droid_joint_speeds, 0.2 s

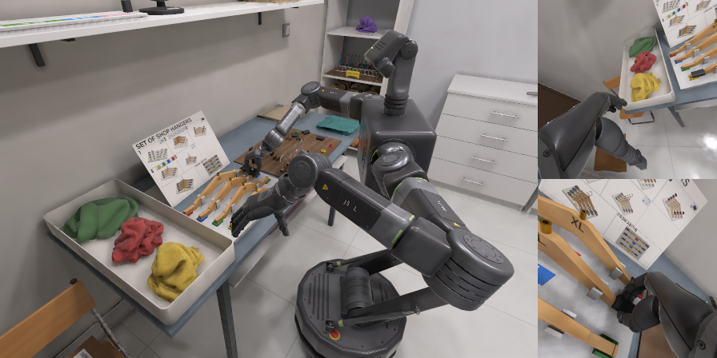R joints 90 45 -111 107 40 -71 101, 516 -228 53, 0 -1 -100, 92 -39 0, 21, tips 16 29 124, 24 65 126, 6 65 125, -10 43 56, -22 41 51. L joints 65 101 -41 131 86 -70 36, 355 382 294, 0 0 -100, -100 0 0, 96, tips 15 12 123, 21 -106 124, 4 -106 125, -13 -107 122, -28 -104 102. Torso joints 252. Base. Camera 250 896 806, 14 -81 -57, -99 -17 0

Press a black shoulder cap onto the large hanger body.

[-0.04, -0.01, 0.00, -0.03, -0.04, 0.02, 0.02, 0.94, 0.000, 0.000, 0.000, 0.000, 0.000, 0.000, 0.000, 0.000, 0.000, 0.000, 0.000, 0.000, 0.000, 0.000, 0.000, 0.00, 0.00, 0.00, 0.00, 0.00, 0.00, 0.00, 0.00, 0.000, 0.000, 0.000, 0.000, 0.000, 0.000, 0.000, 0.000, 0.000, 0.000, 0.000, 0.000, 0.000, 0.000, 0.000, 0.000, 0.000, 0.000, 0.00]
